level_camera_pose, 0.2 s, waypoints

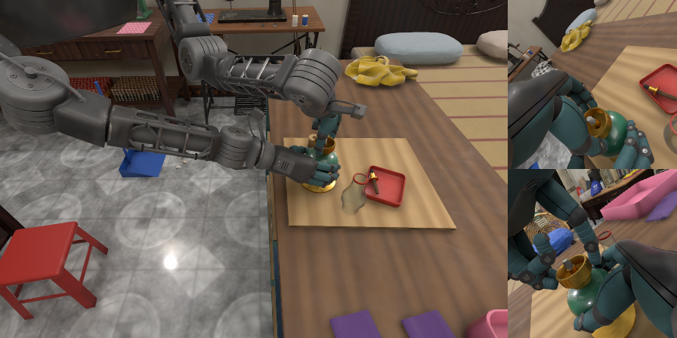R 150 458 492, 68 45 57, 64 0 -77, 75, tips 15 2 125, 21 91 125, 4 92 125, -12 87 122. L 152 405 493, 1 100 0, -48 0 -88, 51, tips 15 -14 124, 23 -79 125, 6 -79 125, -10 -41 66. Base. Camera 541, -2 70 71, 100 2 0
R538614373568545557564500423075t500500500i500500500m500500500r500500500 L538601373501600500452500412051t500500500i500500500m500500500r500500500 B500500500

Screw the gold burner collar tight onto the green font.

R538614373568545557564500423060t502512501i499494500m500494500 L538601373501600500449500414042t500495500i500505500m500505500
